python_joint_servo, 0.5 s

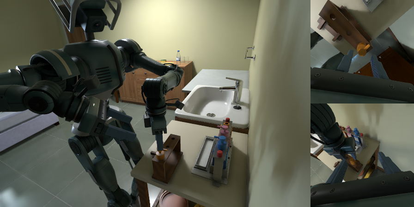R joints 60 104 -62 141 -80 29 -7, 379 -252 309, 61 54 -57, 67 -75 0, 80. L joints 73 -8 -79 78 -109 99 116, 399 -126 171, -1 0 -100, 55 -84 -1, 46. Torso joints 446. Base. Camera 635 -543 546, -45 79 -42, 88 46 -8
right.servo_j([1.048, 1.815, -1.078, 2.454, -1.404, 0.510, -0.126])
right.gripper.move(0.080)
left.servo_j([1.277, -0.142, -1.373, 1.354, -1.904, 1.736, 2.021])
left.gripper.move(0.046)
torso.move(0.446)
base.move(0.000, 0.000, 0.000)

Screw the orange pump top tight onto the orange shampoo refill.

left.servo_j([1.227, -0.134, -1.419, 1.341, -1.950, 1.677, 2.024])
